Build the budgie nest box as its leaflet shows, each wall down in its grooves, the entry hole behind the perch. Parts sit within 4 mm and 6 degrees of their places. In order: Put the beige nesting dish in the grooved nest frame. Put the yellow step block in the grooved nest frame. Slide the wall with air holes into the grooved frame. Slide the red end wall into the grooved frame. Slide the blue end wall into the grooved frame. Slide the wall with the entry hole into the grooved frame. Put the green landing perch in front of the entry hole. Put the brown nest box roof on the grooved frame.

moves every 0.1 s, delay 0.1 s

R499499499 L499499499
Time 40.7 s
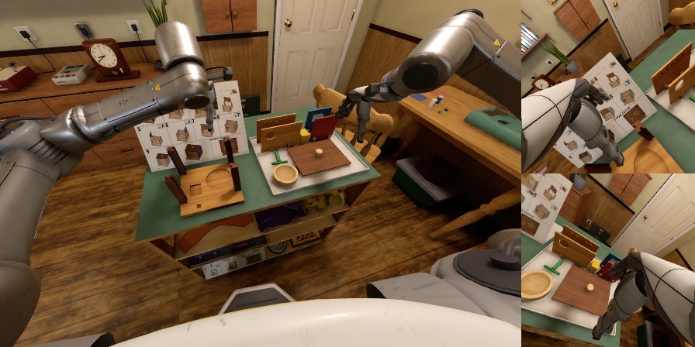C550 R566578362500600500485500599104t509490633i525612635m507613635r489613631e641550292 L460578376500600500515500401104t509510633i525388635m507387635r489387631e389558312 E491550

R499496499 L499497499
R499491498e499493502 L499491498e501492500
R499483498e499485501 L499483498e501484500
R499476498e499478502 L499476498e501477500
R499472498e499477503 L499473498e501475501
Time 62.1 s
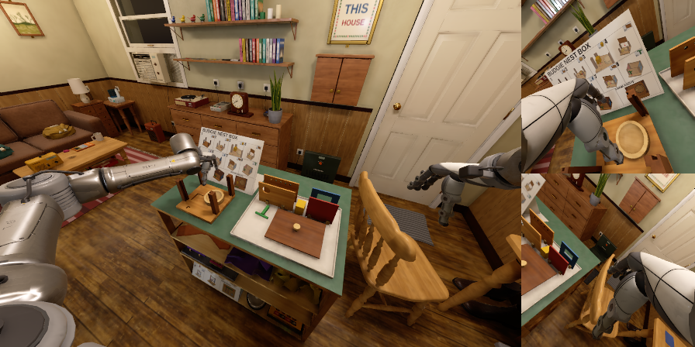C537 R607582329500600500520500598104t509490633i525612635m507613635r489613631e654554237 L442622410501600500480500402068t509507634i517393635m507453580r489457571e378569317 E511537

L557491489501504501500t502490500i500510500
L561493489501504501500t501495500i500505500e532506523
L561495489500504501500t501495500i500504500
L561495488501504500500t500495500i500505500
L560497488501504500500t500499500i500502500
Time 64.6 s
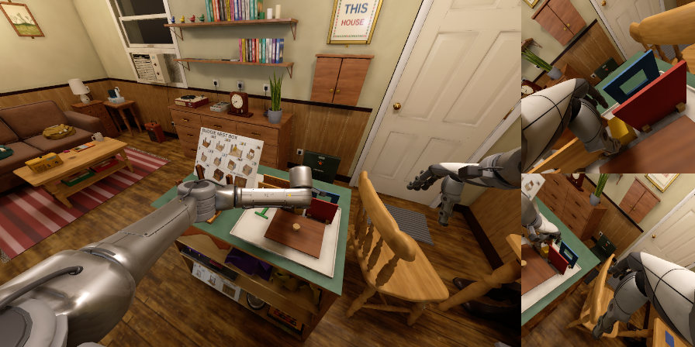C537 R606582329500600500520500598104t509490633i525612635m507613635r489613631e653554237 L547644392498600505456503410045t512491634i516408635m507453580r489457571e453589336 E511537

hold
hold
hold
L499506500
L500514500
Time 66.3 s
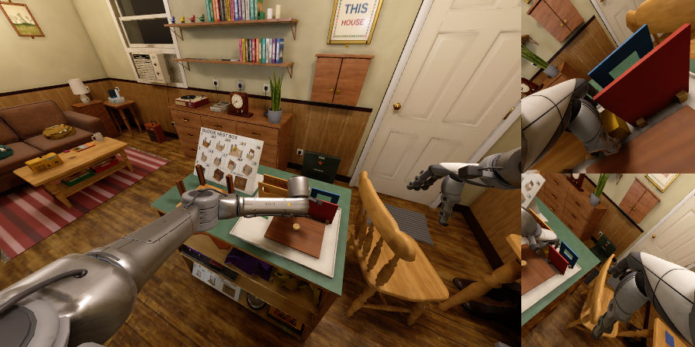C537 R606582329500600500520500598104t509490633i525612635m507613635r489613631e653554237 L547655393498600505456503410044t512491634i516410635m507453580r489457571e454595333 E511537

Lt501497500i500505500
Lt501497500i500505500
Li500505500
Lt501497500i500505500
Li500505500
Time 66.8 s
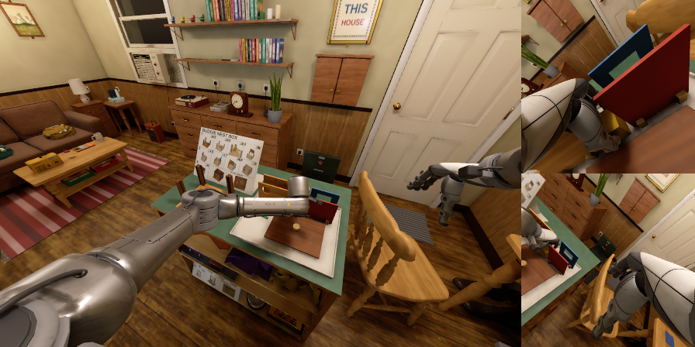C537 R606582329500600500520500598104t509490633i525612635m507613635r489613631e653554237 L547655393498600505456503410035t513486634i516417635m507453580r489457571e454595333 E511537

Lt501497500i500505500
Lt501497500i499500500
Lt500497500i500504499
Lt500490499i501511498m500500497r500500498
Lt500484498i502517496r500500497
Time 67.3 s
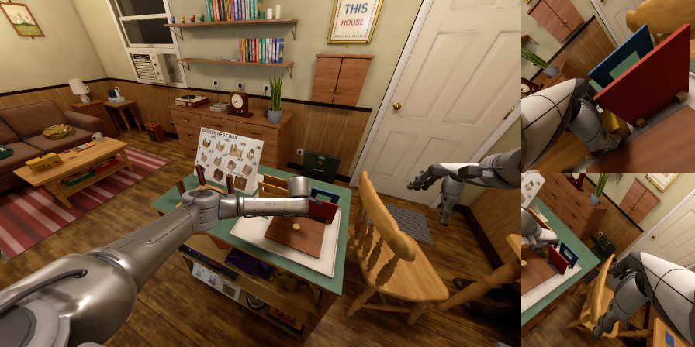C537 R606582329500600500520500598104t509490633i525612635m507613635r489613631e653554237 L547655393498600505456503410031t513484634i516421635m507453580r489457571e454595333 E511537

L499498499t501483498i502517497m500500496r500500497
L499493499t501481497i502517496m500500497r500500497
L499487499t501481497m500500497r500500497
L498480499t501481497m500500497r500500497e499489506
L498477499t501482497i502517496m500500497r500499497e499486507
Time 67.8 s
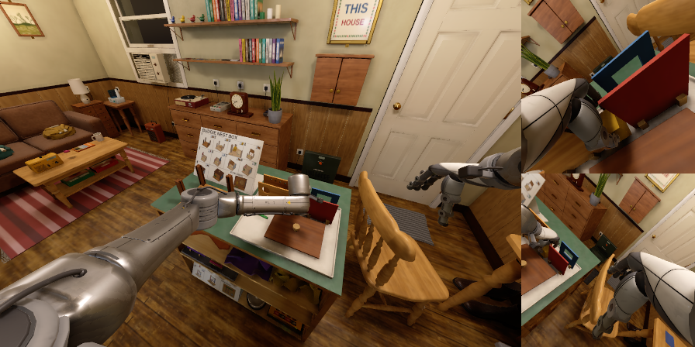C537 R606582329500600500520500598104t509490633i525612635m507613635r489613631e653554237 L547652393498600505456503410029t513483634i516423635m507453575r489457566e454594334 E511537

L499479499t501482497m500500497r500499497
L499483499t501482497m500500497r500499497
L499491499t501482497m500500497r500499497
Lt501482497m500499497
Lt501482497r500499498
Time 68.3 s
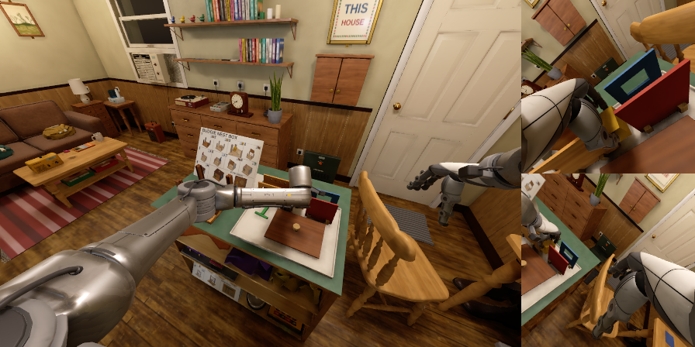C537 R606582329500600500520500598104t509490633i525612635m507613635r489613631e653554237 L547644393498600505456503410029t513483634i516423635m507453570r489455562e453589336 E511537

Lt501482497r500498499
L498497499t501482497m500499499
L498488499t501482497
L499477499t501482497
L500461499t501482497
L498448499t500482497e499473510
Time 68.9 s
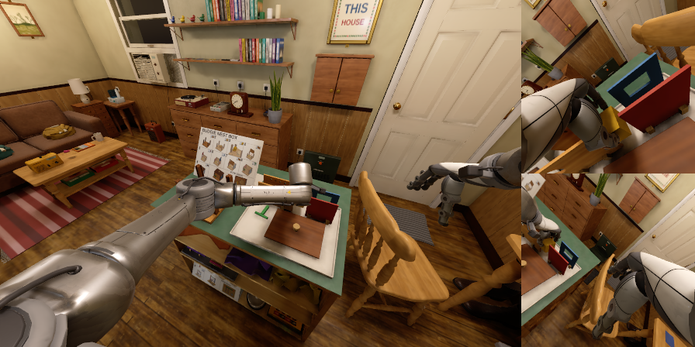C537 R606582329500600500520500598104t509490633i525612635m507613635r489613631e653554237 L547639393498600505456503410030t513483634i516423635m507451568r489453560e452587337 E511537

L492443500t500482497e494468511
L483446501t500482497e488470510
L466461504t500482497e473479507
L450478507t500482497
L441490509t500482497
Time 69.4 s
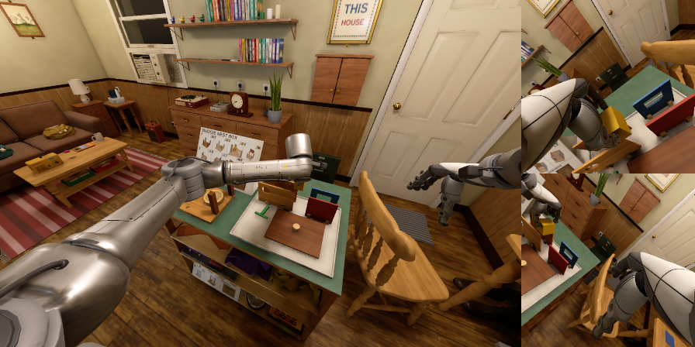C537 R606582329500600500520500598104t509490633i525612635m507613635r489613631e653554237 L540614394498600506456504410030t513483634i516423635m507451568r489453560e443574342 E511537

L438496510t500482497
L438500509t500482497e450497492
L439500508499500501500t500482497e452495490
L440499509t500482497e455494488
L440500509t500482497e456494485
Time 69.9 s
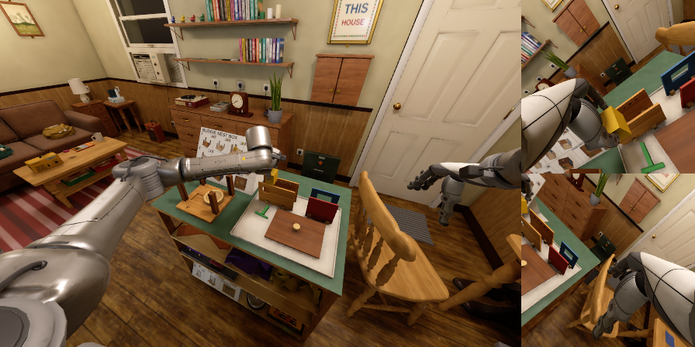C537 R607582329500600500520500598104t509490633i525612635m507613635r489613631e653554237 L508611399498600505456504410030t513483634i516423635m507451568r489453560e416572338 E511537

L439499509t500482497e457493483
L439499509t500482497e460492482
L440499508t500482497
L440499508t500482497
L440499508t500482497
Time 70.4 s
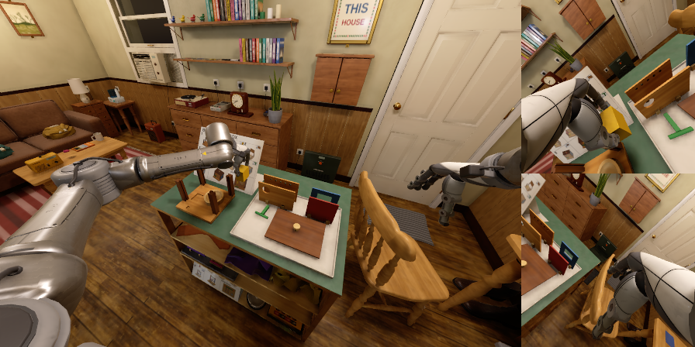C537 R607582329500600500520500598104t509490633i525612635m507613635r489613631e654554237 L476611404497600505456503410030t513483634i516423635m507451568r489453560e392568328 E511537

L440499509t500482497
L440499509t500482497
L441499509t500482497e478487482
L440499508t500482497e481486484
L441500508500500501500t500482497e484488485
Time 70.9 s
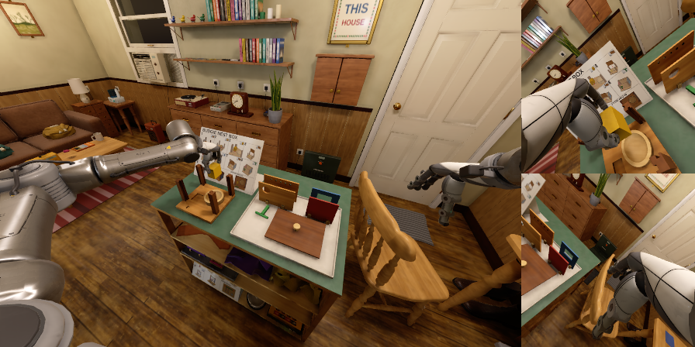C537 R607582329500600500520500598104t509490633i525612635m507613635r489613631e654554237 L444611409498600504456503410030t513483634i516423635m507451568r489453560e376562316 E511537

L444506508t500482497
L451514507t500482497
L467526504t500482497
L482537501t500482497
L493542500t500482497
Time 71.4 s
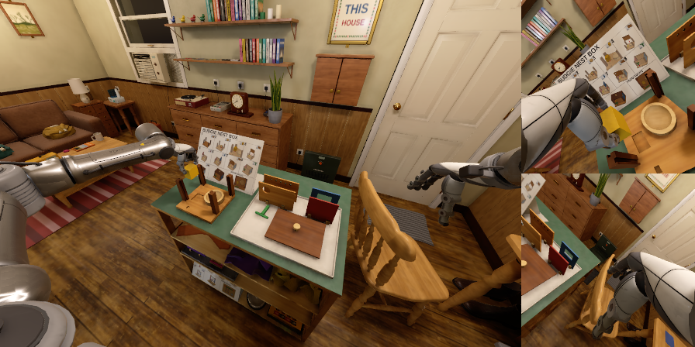C537 R607582329500600500520500598104t509490633i525612635m507613635r489613631e654554237 L417618414497600504456503410030t513483634i516423635m507451568r489453560e369560309 E511537

L499543499t500482497
L501543499500500500500t500482497
L501542499t500482497
L500534499t500482497e508517503
L500525498t500482497
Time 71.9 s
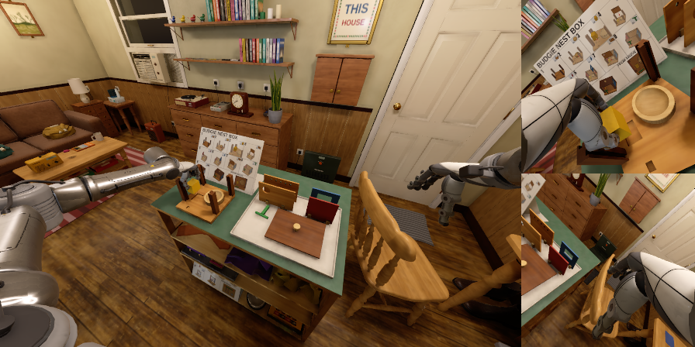C537 R607582329500600500520500598104t509490633i525612635m507613635r489613631e654554237 L415642414497600504456502410030t513483634i516423635m507451568r489453560e372572310 E511537

L500512498t500482497
Lt499482497
Lt499482497
Lt499482497
L500499499t499482497
Lt499482497
L501499499t499482497
L502499499t499482497
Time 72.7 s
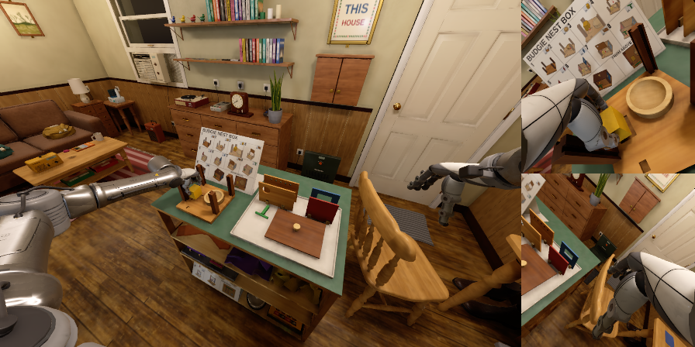C537 R607582329500600500520500598104t509490633i525612635m507613635r489613631e654554237 L415649414497600504456502410030t513483634i516423635m507451568r489453560e373575310 E511537

Lt499482497
Lt499482497
Lt499482497
Lt499482497
L500500498t499482497
L501503497t499482497
L502506498t499482497
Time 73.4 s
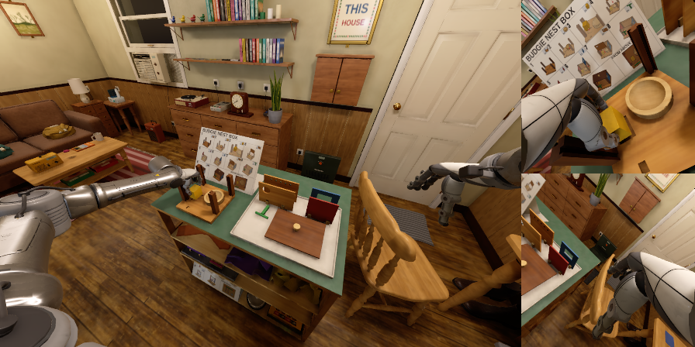C537 R607582329500600500520500598104t509490633i525612635m507613635r489613631e654554237 L416649414497600504456502410030t513483634i516423635m507451568r489453560e373576310 E511537

L501507499t499482497
L500507499t499482497
L500506498t499482497
L500504498t499482497
Lt499482497
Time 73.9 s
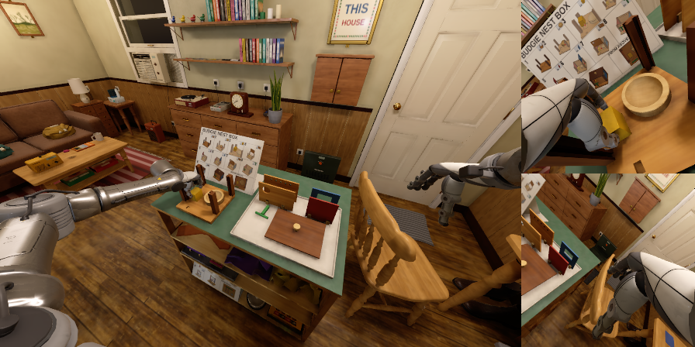C537 R607582329500600500520500598104t509490633i525612635m507613635r489613631e654554237 L416654413497600504456502410030t513483634i516423635m507451568r489453560e374578310 E511537

Lt499482497
Lt499482497
Lt499482497
Lt499491499i501509499
Lt500499500i500501500
L500498499t500501500i500499500
hold
L500498499t500501500i500499500
L500497499t500501500
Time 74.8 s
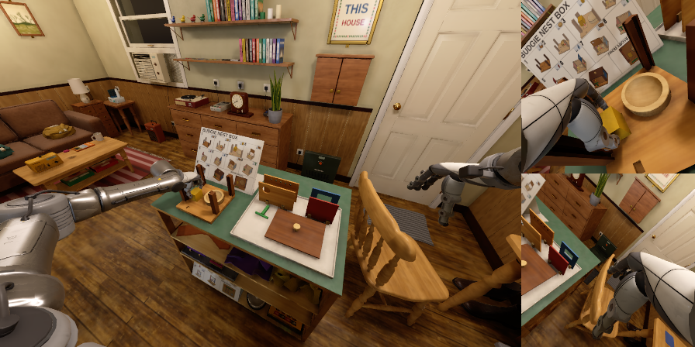C537 R607582329500600500520500598104t509490633i525612635m507613635r489613631e654554237 L416654413497600504456502410033t513485634i516421635m507451568r489453560e374578310 E511537

L500490499t499505500i500495500m500500501
L500481499t499507500i500489500m500501506r500502505
L500470499i500489500
L500459499t500502500m500500506r500501506
L500453498t500499500m500500506r500501506
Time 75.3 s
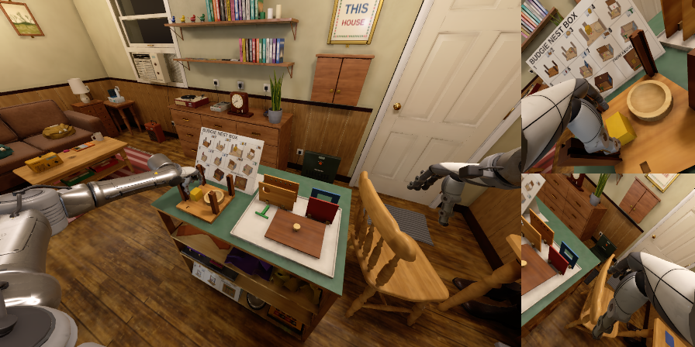C537 R607582329500600500520500598104t509490633i525612635m507613635r489613631e654554237 L416644414497600504456503410045t512492634i516410636m507452573r489455565e373574310 E511537

L500452498m500501506r500501505
L500459499r500502504
L500469500t500499500r500501502
L500482499m500500501
L500492499
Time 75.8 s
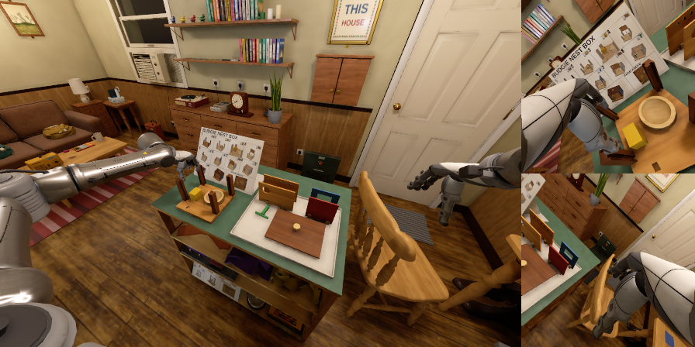C537 R607582329500600500520500598104t509490633i525612635m507613635r489613631e654554237 L416623414497600504456503410044t512490634i516408636m507453579r489457571e369563309 E511537

hold
hold
L510499499t500499500i500503500
L523499499501499499500t501495500i500507500e508504509
L538499499t501492500i500510500e512507512
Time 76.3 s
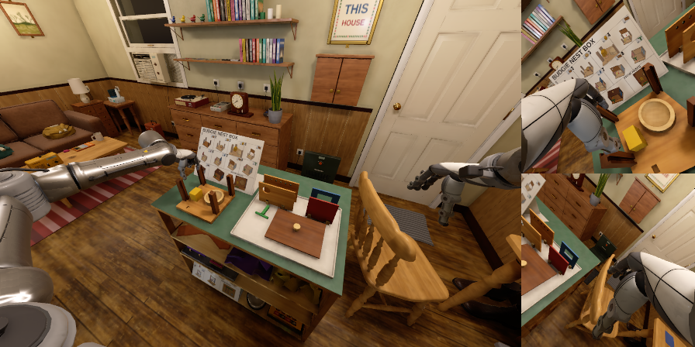C537 R607582329500600500520500598104t509490633i525612635m507613635r489613631e654554237 L419623414497600504456502410042t512490634i516410636m507453580r489457571e370563310 E511537

L551498500501499499500t501491500i500511500e518512517
L558498500t501491500i500511500
L560498500501499499500t501493500i500511500
L560498500t501493500i500506500
L559499499501500499500t501492500i500506500
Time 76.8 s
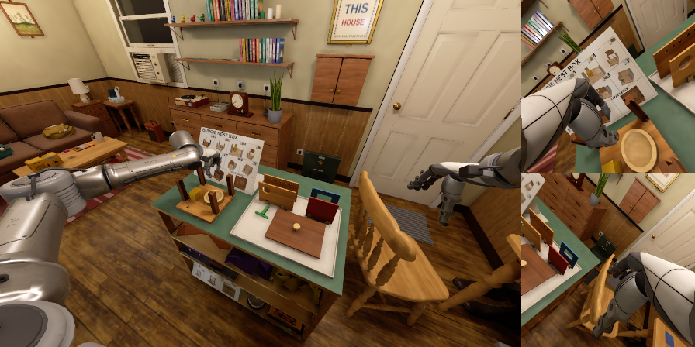C537 R607582329500600500520500598104t509490633i525612635m507613635r489613631e654554237 L448622414499600505458504409022t514478634i516426636m507453580r489457571e379568318 E511537

L559498499501500498500t500501500
L559499499501499498500t500496499i501510498m500500499r500500499e537510522
L560499500t500499500i500501500m500500501r500500501e541508522
L559498500501499499500t501496500
L560498499t500497501m500500501r500500501
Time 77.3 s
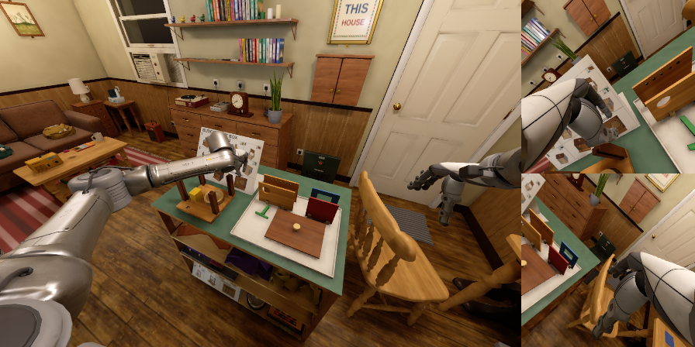C537 R607582329500600500520500598104t509490633i525612635m507613635r489613631e654554237 L480622415501600506459506409013t515472634i517433635m507453580r489457571e398575330 E511537

L559498500501499499500t500499500i500501500
L559498500501499498500t500493499i501507498m500500498r500500498
L558499499t501498500i500499500m500500499r500500499
L554502500502499499500e549503509
L546506500502499499500m500500501r500500501
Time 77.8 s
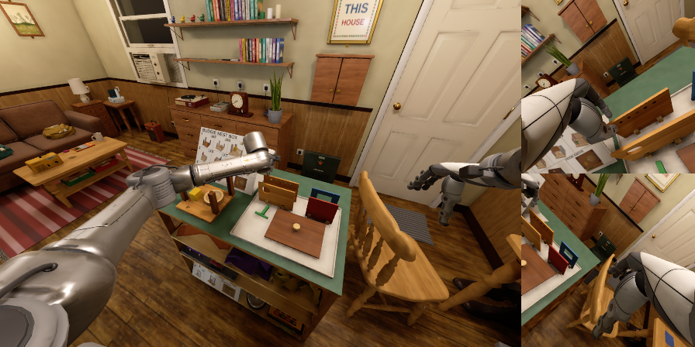C537 R607582329500600500520500598104t509490633i525612635m507613635r489613631e653554237 L513622415503600507461507408008t516467634i517434635m507453579r489457570e424579338 E511537

L528512500
L510515501
L500511500
hold
hold
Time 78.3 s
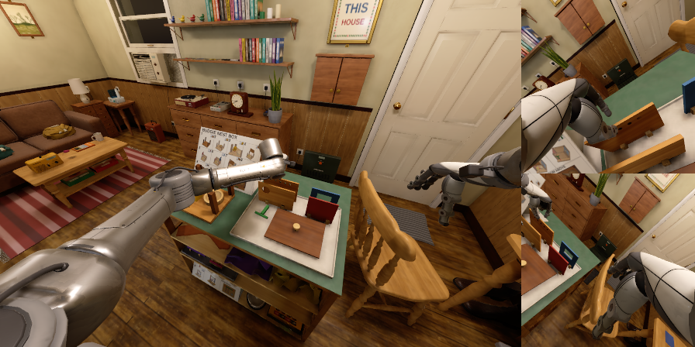C537 R606582329500600500520500598104t509490633i525612635m507613635r489613631e653554237 L524627416503600508462509408011t515468634i517430636m507453580r489457571e437582339 E511537

hold
hold
hold
L497499500
hold
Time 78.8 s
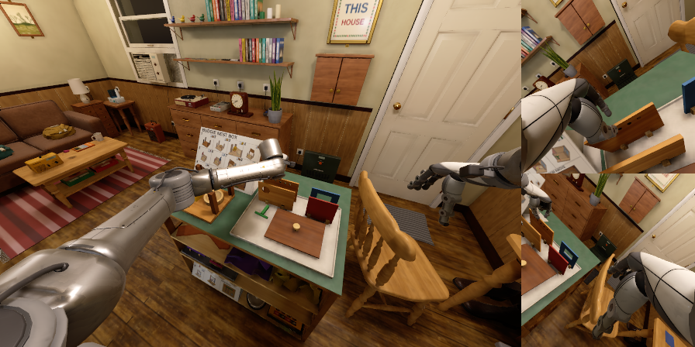C537 R607582329500600500520500598104t509490633i525612635m507613635r489613631e653554237 L524627416503600508462509408011t515468634i517430636m507453580r489457571e436582339 E511537

L497499499
hold
hold
hold
L500507500
L501516500
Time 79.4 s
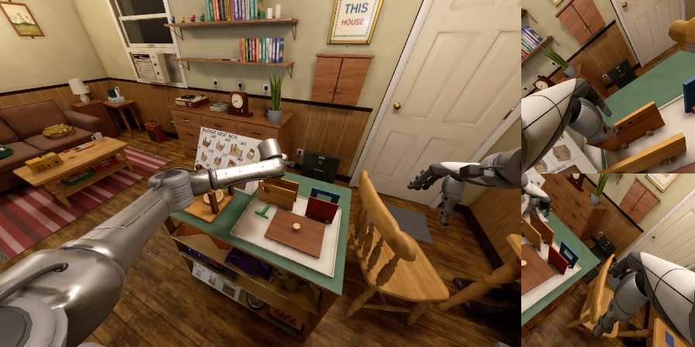C537 R607582329500600500520500598104t509490633i525612635m507613635r489613631e653554237 L523627416503600508462509408011t515468634i517430636m507453580r489457571e436582339 E511537

L501521500499501500500
L501521500
L500519501
L499516501
L499509499
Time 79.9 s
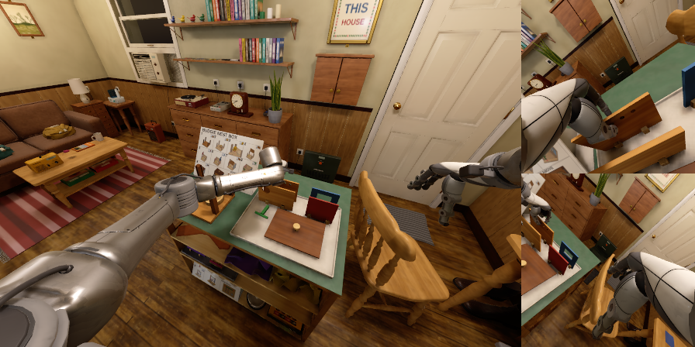C537 R607582329500600500520500598104t509490633i525612635m507613635r489613631e653554237 L524638417503600507461508408011t515468634i517430636m507453580r489457571e439587337 E511537

hold
hold
Lt501498500i500502500
Lt501494500i500505500
Li500506500
Lt500499500i500506500
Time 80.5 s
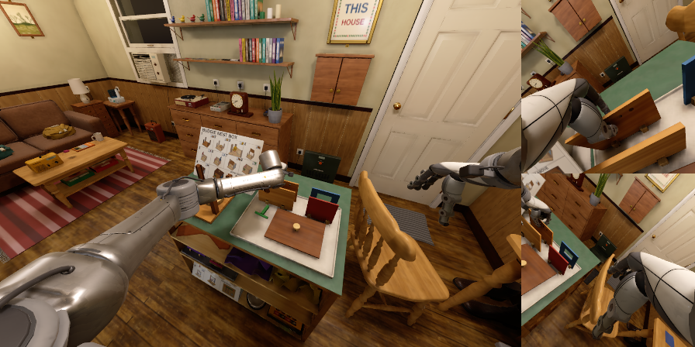C537 R607582329500600500520500598104t509490633i525612635m507613635r489613631e653554237 L524640417503600507461508408008t516467634i517432636m507453580r489457571e440589337 E511537

Lt500501500i501506500
Li501506500
Li501506500
Lt500497499
Lt501489497i501508497m500500499r500500499
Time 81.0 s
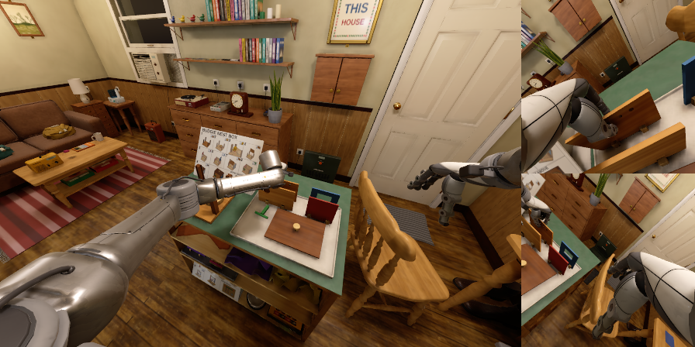C537 R607582329500600500520500598104t509490633i525612635m507613635r489613631e653554237 L524640417503600507461508408004t516467635i518441636m507453580r489457571e440589337 E511537

Lt502480494i503516493m500500496r500500497
Lt503472490i504523488
Lt503471489i504521489r500500497
Lt503472489m500500497r500500497
L499493499t503473489m500500497r500500497
